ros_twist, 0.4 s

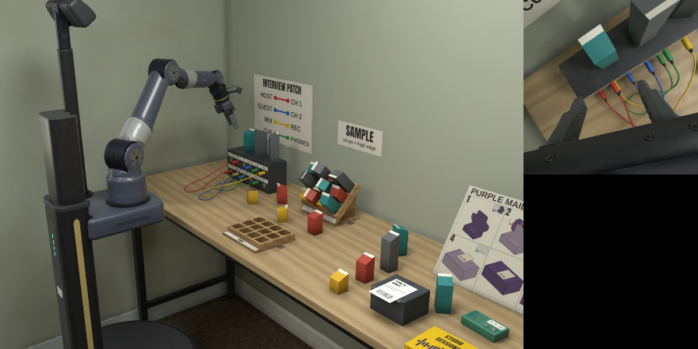R 675 196 273, 36 -11 -93, -29 -96 0, 68. Base. Camera -782 -1911 884, 58 75 -31, 79 -61 -1

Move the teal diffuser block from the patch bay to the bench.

twist: {linear: {x: 0.169, y: -0.050, z: -0.003}, angular: {x: -0.02, y: -0.07, z: 0.53}}
gripper: {position: 0.068}
cmd_vel: {linear: {x: 0.000, y: 0.000}, angular: {z: 0.000}}
